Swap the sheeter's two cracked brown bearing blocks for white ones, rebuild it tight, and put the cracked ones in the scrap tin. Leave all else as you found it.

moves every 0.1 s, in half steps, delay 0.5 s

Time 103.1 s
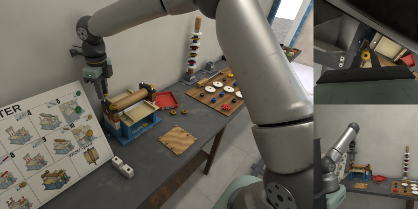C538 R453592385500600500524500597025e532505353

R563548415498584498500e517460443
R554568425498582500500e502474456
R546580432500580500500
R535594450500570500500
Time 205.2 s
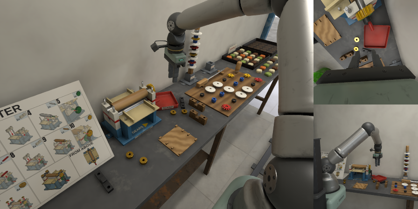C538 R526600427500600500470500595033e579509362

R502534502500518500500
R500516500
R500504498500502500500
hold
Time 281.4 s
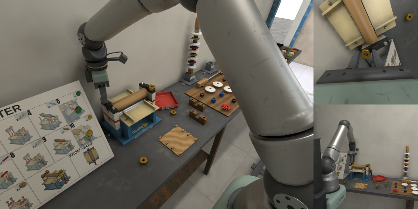C538 R453597386500600500535500406036e520499338

R500502500500396500500
R500502500500394500500
R500500500500394500500
R500500500500392500500e523510527
R500500500500392500500
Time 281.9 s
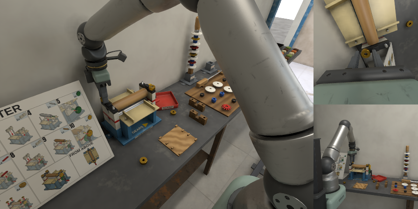C538 R453596386500600500556500417036e520499339

R500500500500394500500
R500500500500394500500
R500500500500392500500e520518529
R500500500500392500500
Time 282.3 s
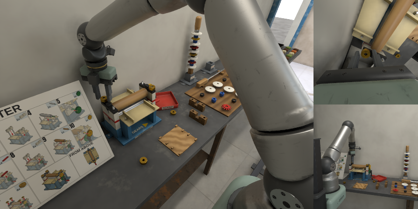C538 R453597386500600500599500484036e525501344

R500502500500394500500
R500500500500394500500
R500500500500392498500e517522527
R500500500500392498500
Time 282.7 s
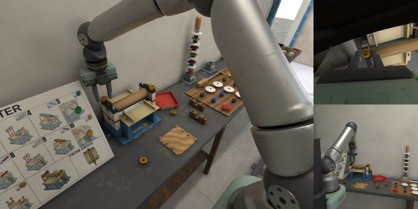C538 R453596386500600501571500570036e530504351

R500502500500394500500
R498500500500394500500
R500500500500394500500e515528525
R500500500498404500500
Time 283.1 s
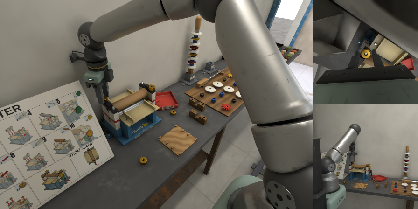C538 R453596386500600500496499600036e534509357

R502500500500420500500
R498500500500454500500
R500502500500486500500
R500502500500498500500
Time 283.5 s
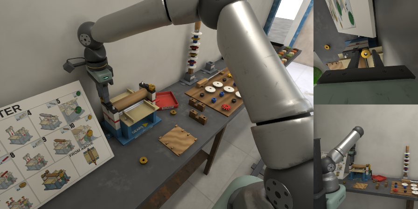C538 R453596386500600500431500572036e536512360

R500498498500500500464
R500500500
hold
hold
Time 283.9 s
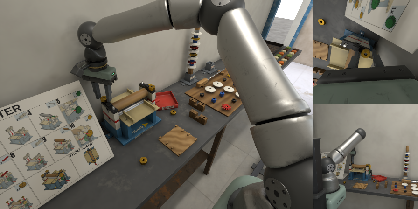C538 R453597386500600500405500532036e539516364

R500500500500506500500
R500500500500540500500
R500500500500576500500e493484488
R500500500500596500500
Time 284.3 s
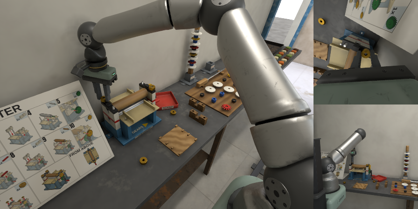C538 R453597385500600500405500532025e539516364

R500500500500604500500
R500500500500606500500e487478477
R500500500500608500500
R502500500500608500500
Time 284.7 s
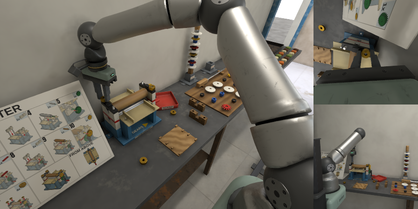C538 R453597386500600500419500559025e538514363

R502502500500608500500e483480477
R502502500500608498500
R502502500500608498500
R502502500500608498500e483486477
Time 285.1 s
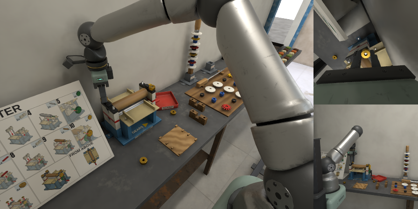C538 R453597386499600500477500597025e535511359

R502502500500606498500
R502502500500608498500
R500502500500608498500
R500502500500608500500e483490479
